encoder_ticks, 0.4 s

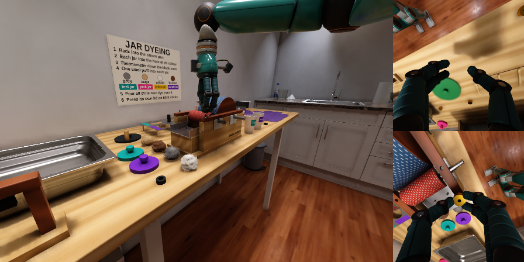R joints 80 84 -63 90 100 -93 -127, 465 -407 1025, -2 2 -100, -88 47 3, 13, tips 0 -16 145, 12 15 145, -12 13 145. L joints 87 90 -81 82 -71 86 73, 453 476 1009, -3 -9 -100, 45 89 -9, 34, tips 0 26 146, 12 -25 146, -12 -25 147. Torso joints 482. Base. Head -46 17. Camera 173 -67 1083, 67 -68 -30, -72 -70 0
2953,3001,1332,3075,3187,984,608,13,0,-16,145,12,15,145,-12,13,145,3040,3070,1126,2982,1240,3027,2881,34,0,26,146,12,-25,146,-12,-25,147,482,0,0,2048,1527,2244

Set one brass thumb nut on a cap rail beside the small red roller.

2943,3000,1331,3081,3183,996,610,0,0,2,137,12,-2,138,-12,1,140,3040,3070,1126,2982,1240,3027,2881,34,0,26,146,12,-25,146,-12,-26,147,482,0,0,2048,1527,2244
